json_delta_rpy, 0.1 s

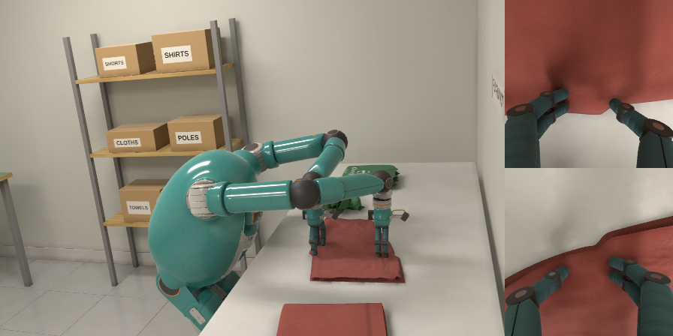R 608 -23 20, 0 0 -100, -1 -100 0, 59, tips 0 -38 146, 12 37 147, -12 38 146. L 384 -31 20, 0 0 -100, 0 -100 0, 59, tips 0 39 145, 12 -38 147, -12 -38 146. Base. Camera 819 -1699 809, -34 90 -27, 94 33 -11

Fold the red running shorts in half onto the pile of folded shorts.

{"right": {"position": {"x": -0.3, "y": -0.2, "z": 0.3}, "grip": 0.30, "thumb": {"thumb_x": 0.0, "thumb_y": 5.4, "thumb_z": -1.1}, "index": {"index_x": 0.0, "index_y": -4.1, "index_z": -1.0}, "middle": {"middle_x": 0.0, "middle_y": -4.1, "middle_z": -1.0}}, "left": {"grip": 0.27, "thumb": {"thumb_x": 0.0, "thumb_y": -6.4, "thumb_z": -1.6}, "index": {"index_x": 0.0, "index_y": 5.1, "index_z": -0.6}, "middle": {"middle_x": 0.0, "middle_y": 5.1, "middle_z": -1.1}}}
